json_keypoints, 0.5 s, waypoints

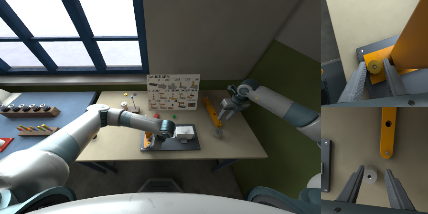R 532 -421 141, 0 0 -100, 2 -100 0, 46. L 399 74 40, 7 42 -91, 99 -16 0, 38. Base. Head 0 50. Camera 133 -2 736, 64 0 -77, 0 -100 0
{"right": {"points": [532.6, -420.9, 260.7, 531.7, -388.4, 140.6, 532.9, -454.0, 140.8]}, "left": {"points": [390.8, 24.1, 148.5, 427.3, 69.6, 39.8, 370.4, 78.8, 39.8]}, "base": [0.0, 0.0, 0.000], "head": [0.001, 0.871]}

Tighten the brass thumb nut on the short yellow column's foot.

{"right": {"points": [532.6, -420.7, 260.7, 531.7, -388.3, 140.6, 532.9, -453.9, 140.9]}, "left": {"points": [372.6, 30.8, 148.2, 419.7, 62.3, 39.7, 378.8, 86.6, 39.4]}, "head": [0.000, 0.871]}
